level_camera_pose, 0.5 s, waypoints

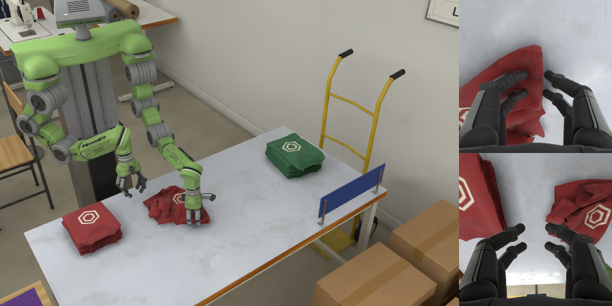R -400 1167 1424, 8 99 -8, 81 -2 58, 32, tips 19 -24 146, 18 24 146, -18 24 147, -18 -24 147. L -151 1304 1396, 1 100 0, -7 0 -100, 26, tips 19 21 146, 18 -21 146, -18 -21 146, -18 21 147. Base. Camera 1322, 0 57 82, 100 1 0
R400792606508599492581498558032t500500500i500500500m500500500r500500500 L462826599501600500493500400026t500500500i500500500m500500500r500500500 B500500500

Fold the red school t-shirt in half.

L462827601501600500493500400010t500490500i500508500m500508500r500490500
